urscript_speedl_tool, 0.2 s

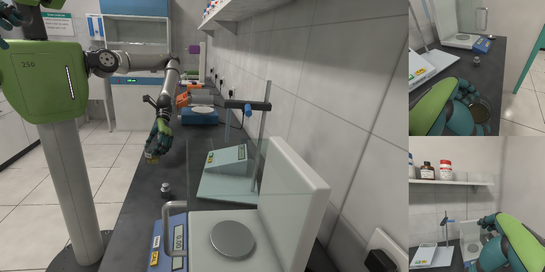R -380 -4 461, 63 68 39, 76 -42 -49, 96, tips 15 -12 123, 21 106 124, 4 106 125, -13 107 122, -28 104 102. L -201 409 778, -46 80 -38, -64 1 77, 57, tips 15 -10 125, 21 -81 125, 4 -82 125, -12 -77 122, -27 -78 109. Camera 469, 1 40 91, 100 -4 0

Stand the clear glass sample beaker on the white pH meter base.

speedl(in_tool([0.000, 0.000, 0.000, 0.00, 0.00, 0.00]), a=5) # right
rq_move(0) # right
set_thumb([0.000, 0.000, 0.000]) # right
set_index([0.000, 0.000, 0.000]) # right
set_middle([0.000, 0.000, 0.000]) # right
set_ring([0.000, 0.000, 0.000]) # right
set_little([0.000, 0.000, 0.000]) # right
speedl(in_tool([0.006, 0.000, -0.008, 0.00, 0.00, 0.00]), a=5) # left
rq_move(147) # left
set_thumb([0.002, -0.014, -0.003]) # left
set_index([0.000, 0.017, -0.001]) # left
set_middle([0.000, 0.014, -0.002]) # left
set_ring([0.000, 0.008, 0.000]) # left
set_little([0.000, 0.006, 0.000]) # left
